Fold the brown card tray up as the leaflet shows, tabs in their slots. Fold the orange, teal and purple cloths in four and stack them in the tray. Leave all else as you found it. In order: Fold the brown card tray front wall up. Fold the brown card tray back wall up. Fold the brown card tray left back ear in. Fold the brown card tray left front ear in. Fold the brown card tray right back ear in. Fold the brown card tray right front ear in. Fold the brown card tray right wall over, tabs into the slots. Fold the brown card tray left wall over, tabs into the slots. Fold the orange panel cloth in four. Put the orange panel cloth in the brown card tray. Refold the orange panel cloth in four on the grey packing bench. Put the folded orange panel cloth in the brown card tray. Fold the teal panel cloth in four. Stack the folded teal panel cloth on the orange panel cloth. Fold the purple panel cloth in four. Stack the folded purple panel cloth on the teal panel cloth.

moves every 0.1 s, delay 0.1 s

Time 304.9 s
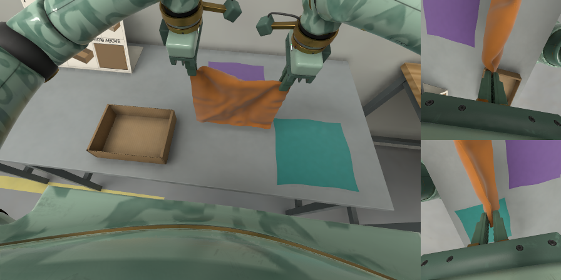C563 R546583336501599514510486599010e608541292 L489579339501599514490514402003e423549317 E507563

hold
hold
hold
hold
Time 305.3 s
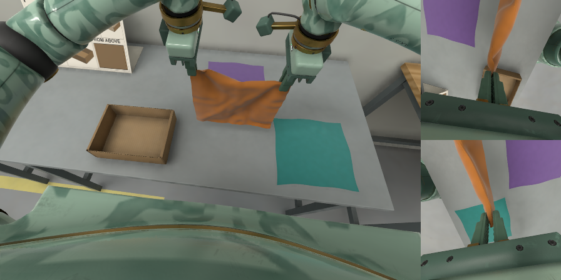C563 R546583335501599514510486599010e608541292 L489579339501599514490514402003e422549317 E507563

L501500499
hold
hold
hold
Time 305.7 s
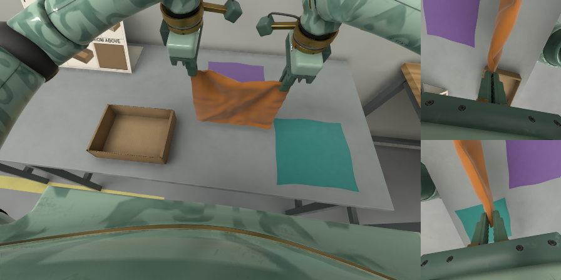C563 R546583335501599514510486599010e608541292 L489579339501599514490514402003e423549317 E507563

hold
hold
hold
hold
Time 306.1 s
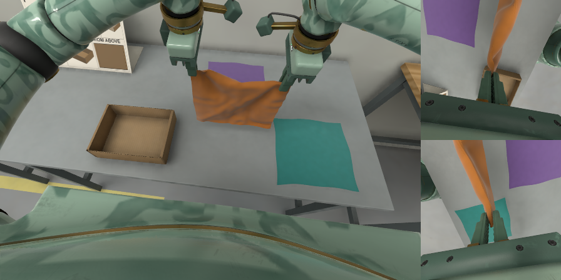C563 R546583335501599514510486599010e608541292 L489579339501599514490514402003e423549317 E507563

hold
hold
hold
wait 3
R500501497 L499500497499500500500
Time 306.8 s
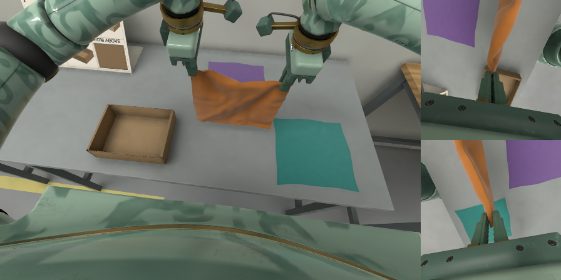C563 R546583335501599514510486599010e608541292 L489579339501599514490514402003e423549317 E507563

R499502495499500500500 L499501495
R499502493e500504499 L499502493499500500500
R499502492499500500500 L498502492498500500500
R499503491498500500500 L498502491
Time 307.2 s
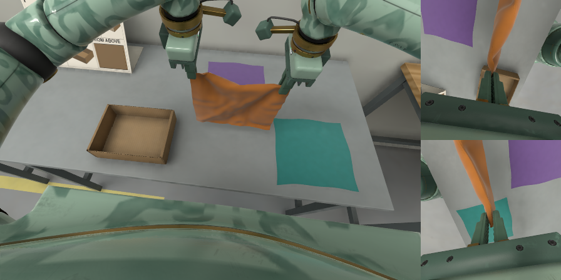C563 R546584333501599513510487599010e608542292 L489580337501599512490512401003e422549317 E507563

R499504490498500500500 L498502490498500500500
R499504488498500500500 L498502488497500501500
R499504486497500501500 L497503486497501501500
R498505483496500501500 L497503483496501500500
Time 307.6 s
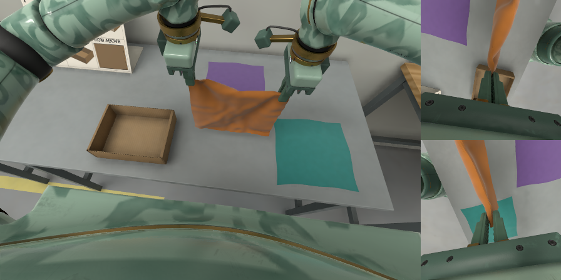C563 R546586329501600510510490599010e609542291 L488581333500600509490509401003e421549317 E507563

R497506480496500500500 L497503481496500500500
R498506478496500500500 L496504479496500501500
R498506477496500500500 L495504477496500501500
R497507475496500500500 L496504476496500500500
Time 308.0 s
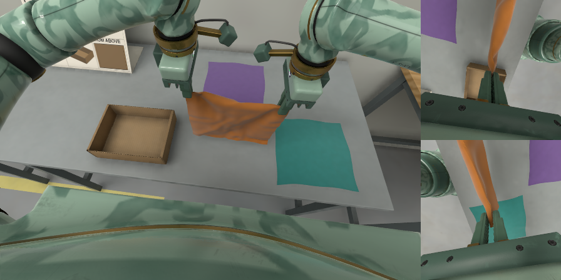C563 R545589320501600504510496599010e611543290 L487583324500600503490503401003e418548316 E507563

R497508474496500501500 L495504475496500500500
R497508474496500501500 L495505475496500501500
R498508475496500500500e503507497 L495505475496500501500e497504498
R498508476496500500500 L496505476496500501500
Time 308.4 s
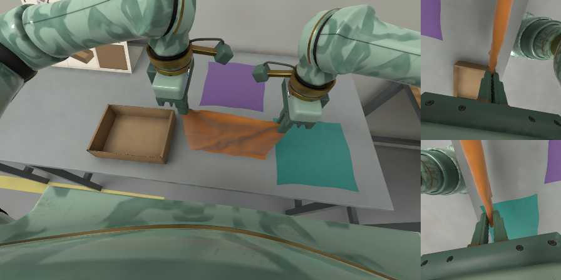C563 R543592309500600499510501599010e612544288 L485585314499600498490498401003e415548316 E507563

R497508477496500500500 L496506477496500500500
R497508478496500500500 L496506478496500500500
R498508480496500501500 L496506480496500501500
R498508483496500501500 L497506483496500501500
